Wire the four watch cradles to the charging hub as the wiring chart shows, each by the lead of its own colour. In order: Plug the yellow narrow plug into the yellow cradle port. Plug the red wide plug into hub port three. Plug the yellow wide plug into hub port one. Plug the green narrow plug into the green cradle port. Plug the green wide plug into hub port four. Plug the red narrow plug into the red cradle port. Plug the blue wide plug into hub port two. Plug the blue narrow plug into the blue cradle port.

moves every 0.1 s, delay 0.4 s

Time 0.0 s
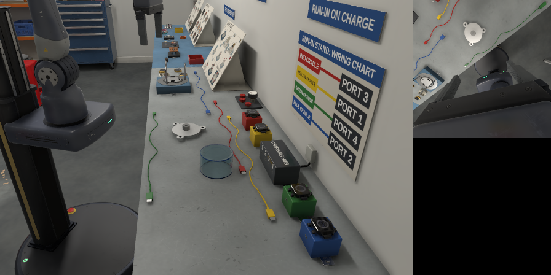C528 R461552504501600499475499403110e377488514

hold
B502497502
B506490508
R500500498 B513481516
B520472523
B526464530
B530457536
B534452540
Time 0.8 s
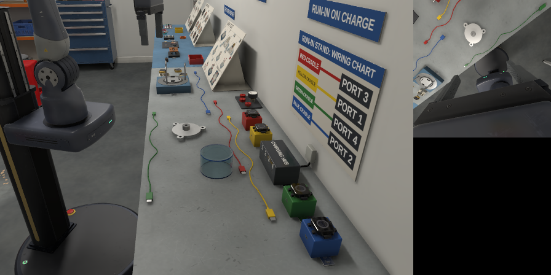C528 R462552503501600499477499403110e378488512

B537449543
B538447545
B538447545
B537449543
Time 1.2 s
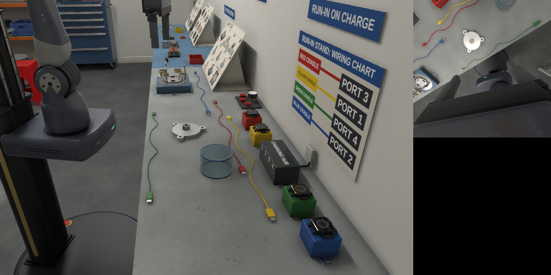C528 R470552493501600499486499401110e385488496

B535452541
B530457536
B526464530
B520472524
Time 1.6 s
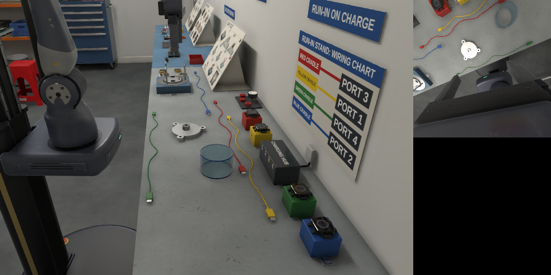C528 R484552482501600499499499400110e398488474

B513480516
B507489508
hold
hold
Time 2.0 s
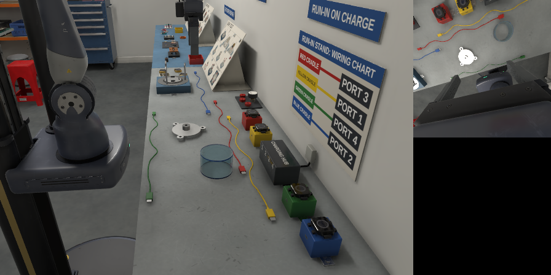C528 R496552474501600500511500401110e414488454

hold
hold
R500500500500500500460
R502504504500497500460
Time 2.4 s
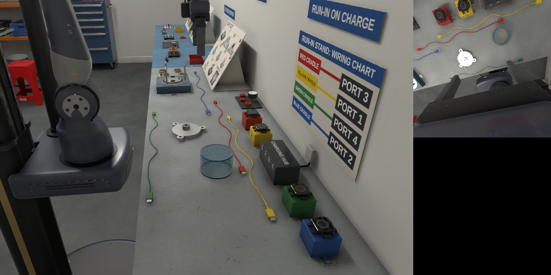C528 R498552473501600500512499401110e416488452

R504509508500493500460
R506515514500489500460
R509520520500486500460
R510523523500484500460
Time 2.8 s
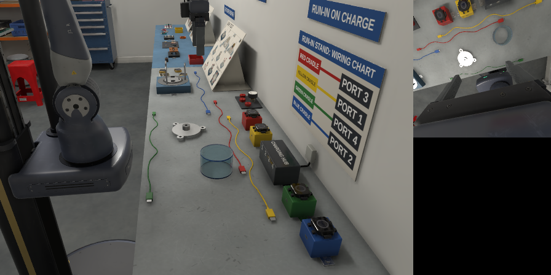C528 R498552474501600499512499401102e416488452

R511524524501483500460
R511525525501482500466
R511525525501482500500
R510524525500482500500
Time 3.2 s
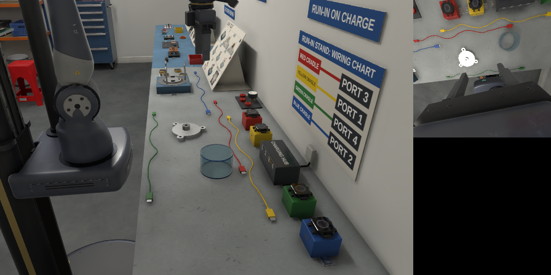C528 R501559481501600499530499405066e421489454

R510524524500483500500
R511525525501483500500
R511525524501482500500
R511524524501482499500
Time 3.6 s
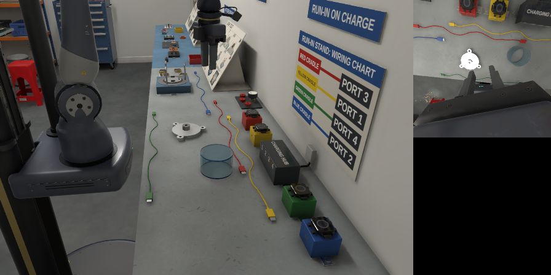C528 R507572493500600499557499418027e433490460

R511524524501483499500
R511524524500483500500
R511524524500482500500
R510525525501482500500
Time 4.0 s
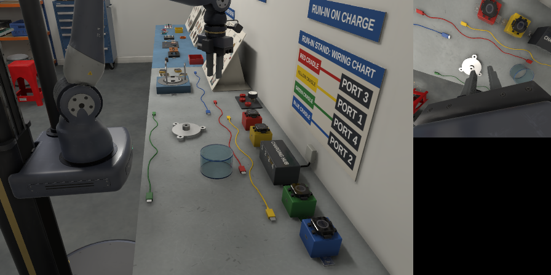C528 R512583504500600500577500436027e443494467

R510525524501483500500
R510524524500482500500
R511525523500482499500
R510526522501483499500
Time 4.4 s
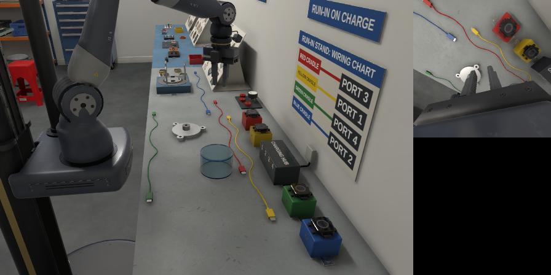C528 R517594516500600500591500459027e452499475

R509528520501483500500
R507528517501483500500
R506527515500484500500
R505521511500487499500
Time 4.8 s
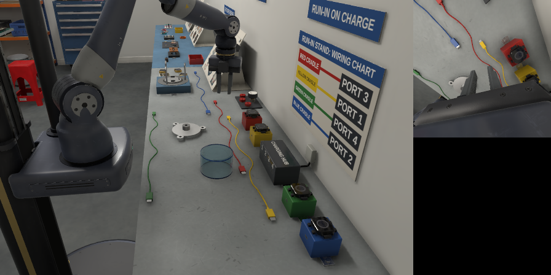C528 R521604525500600499598500481027e458505481

R503515506501491500500
R501506502501496500500
R500502500
hold
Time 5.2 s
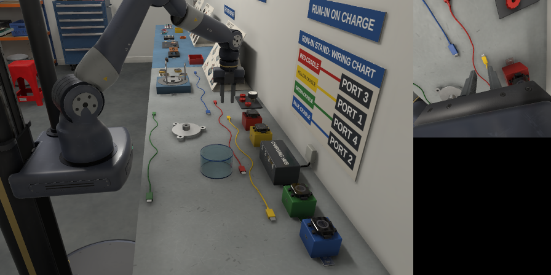C528 R524617533500600499600500508027e467514490

hold
hold
hold
R498498498
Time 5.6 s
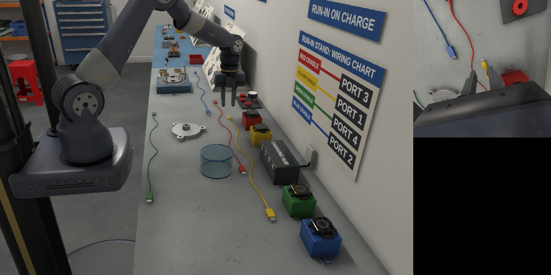C528 R525619534500600500599500512027e468516491

hold
R499498498
hold
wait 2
R501509497
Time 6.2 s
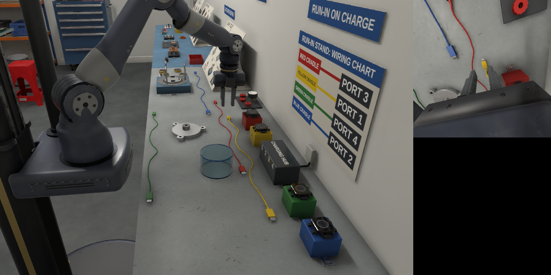C528 R525619534500600500599500512027e467515491

R502519495
R502522494500501500500
R502520495
R501517496
R500513498
R500508499
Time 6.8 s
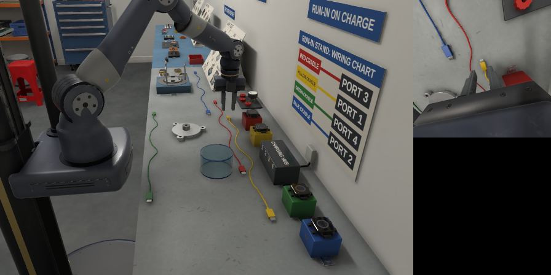C528 R526625532500600500599500511027e470518491

R499504499
R499502499
R499501499
hold
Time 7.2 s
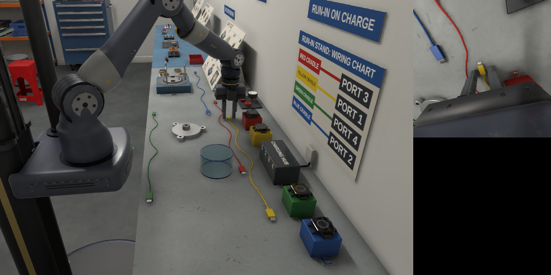C528 R526631532500600500599500511027e472521493

R499500499
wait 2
R499499499
R499498499
hold
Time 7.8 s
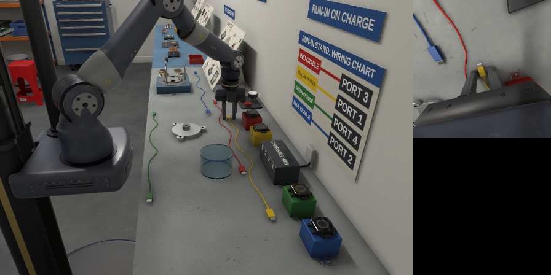C528 R526632532500600500599500511027e472521493

R500498499500500500473
hold
hold
hold
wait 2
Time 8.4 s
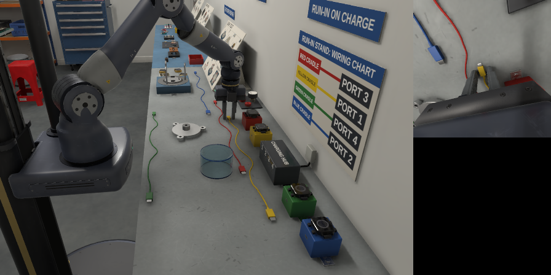C528 R526632532500600500599500511015e472521493

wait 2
R499487499500504500500
R499475497500508500500
R499470492500513499500
R498472487500517500500
R498474485500518500500
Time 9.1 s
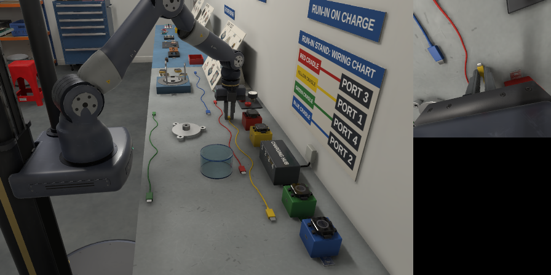C528 R526630532500600500600500508012e472520492

R499476483500519500500
R499479481500519500500
R498481480500519500500
R497485479500519500500
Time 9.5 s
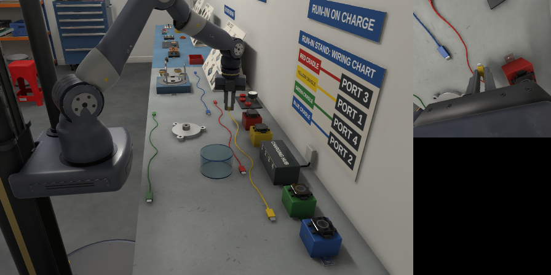C528 R526619528500600500599500489012e468515489

R498489478500519500500
R498494476500519500500
R498498474500518500500
R497501473500518500500
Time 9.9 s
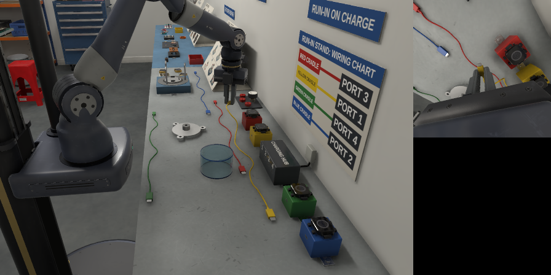C528 R525610519500600500590500457012e463508481

R497504473499519500500
R498505472499519500500
R499506473500519500500
R502507473500519500500
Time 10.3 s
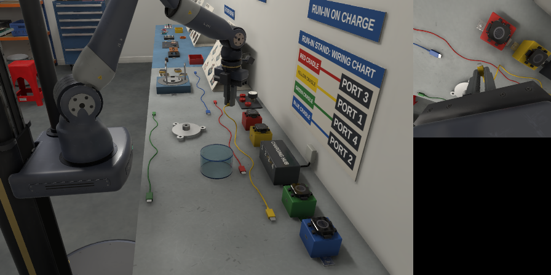C528 R524609510500600500577500437012e462505477

R504508475500519500500
R506510476500519500500
R508511477500518500500
R510512479499518500500
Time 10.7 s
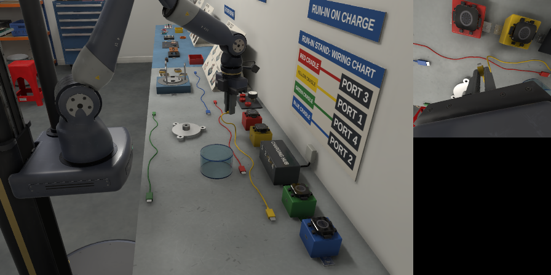C528 R524612498500600500556500417012e461503472

R511512481500517500500
R508509485500513500500
R505506489500509500500
R503503495500505499500
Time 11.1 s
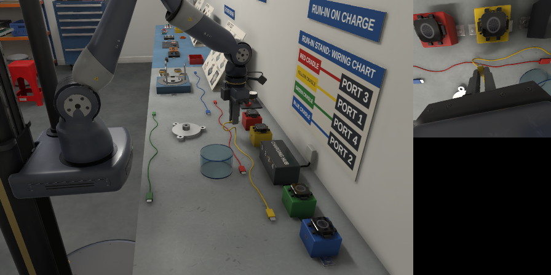C528 R528617487500600500527500404012e466505467

hold
hold
hold
hold
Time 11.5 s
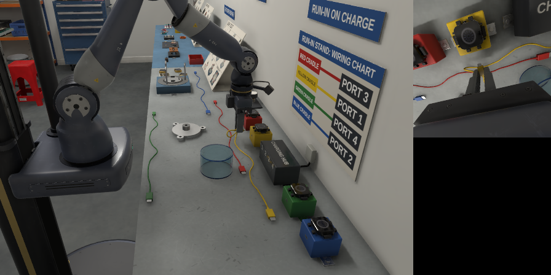C528 R531620483500600500512500401012e469507466

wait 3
R504506501
R508512502
R509513502
R509509501
R508505500500500500500
R507501500
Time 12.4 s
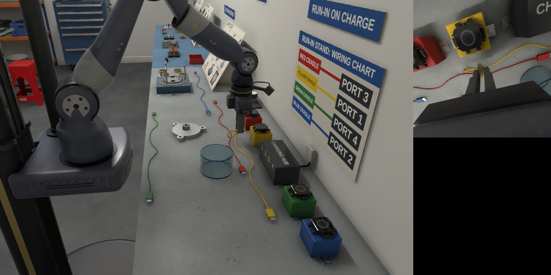C528 R532621483500600500512500401012e470508466

R507499500
R508499501
R509499501
R511500501
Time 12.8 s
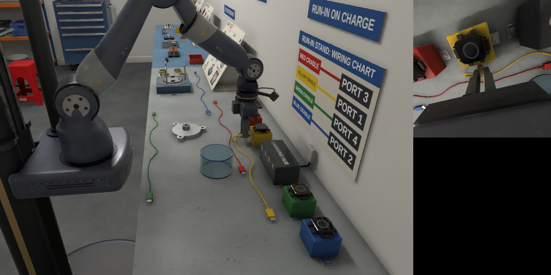C528 R536626484500600500512500401012e474512467

hold
hold
R503500500
R499500500
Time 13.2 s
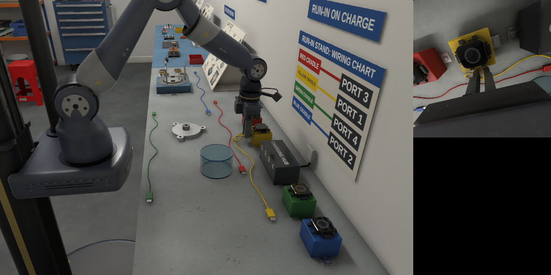C528 R538626484498600500512500401012e477514468

R498499499
R498499499
hold
hold
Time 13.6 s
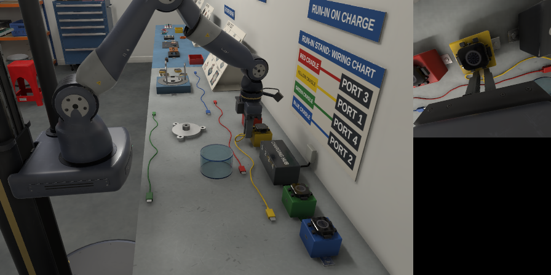C528 R538626484499600500512500401012e476513468

R498499499500500500515
hold
R499499500
hold
R499493499500501500500
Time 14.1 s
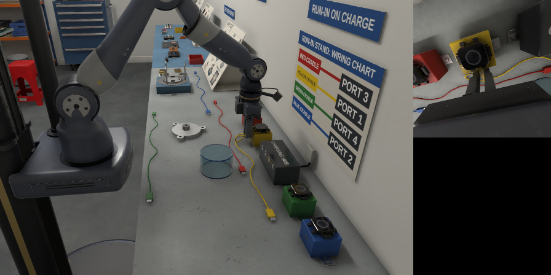C528 R538626484500600500512500401012e476513467

R498482499500503500500
R497474496500507500500
R497471492500513500500
R498473487500516500500
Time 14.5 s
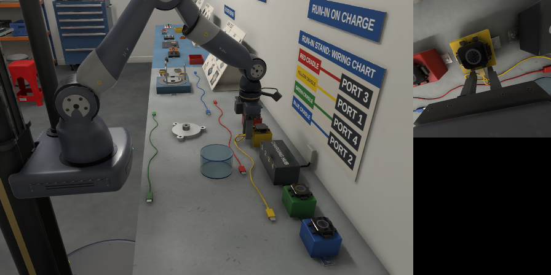C528 R538626484500600500512500401027e475512467

R498479484500517500500
R498485482500518500500
R498488481500518500500
R497491480500518500500
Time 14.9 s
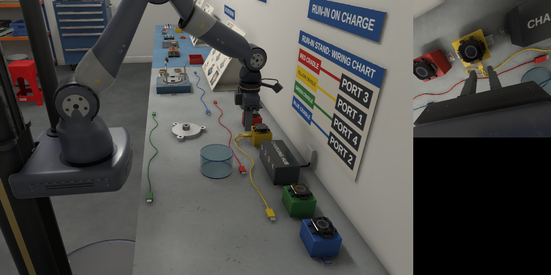C528 R537615482500600500497500400027e469507465

R497493479500518500500
R497496479500518501500
R496498478500518501500
R496499477499518500500
